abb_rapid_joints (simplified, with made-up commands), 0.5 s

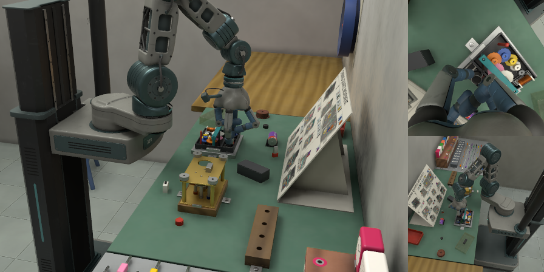R joints 26 -67 1 139 5 43 -54, 403 70 50, 0 -8 -100, -3 100 -8, 19, tips 0 -18 157, -23 0 98, 0 20 157, -21 0 124. Torso joints 534. Base. Camera 650 -1205 617, -23 89 -40, 97 26 2
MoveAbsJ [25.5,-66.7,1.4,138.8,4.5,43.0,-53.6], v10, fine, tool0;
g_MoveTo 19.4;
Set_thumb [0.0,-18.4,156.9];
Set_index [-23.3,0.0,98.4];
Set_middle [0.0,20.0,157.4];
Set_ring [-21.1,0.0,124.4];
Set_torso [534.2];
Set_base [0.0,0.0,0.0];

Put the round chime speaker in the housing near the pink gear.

MoveAbsJ [30.4,-72.6,4.3,135.7,4.4,43.3,-52.6], v50, fine, tool0;
g_MoveTo 4.5;
Set_thumb [0.0,-14.1,155.0];
Set_index [-23.4,0.0,98.1];
Set_middle [0.0,12.8,154.1];
Set_ring [-20.9,0.0,124.2];
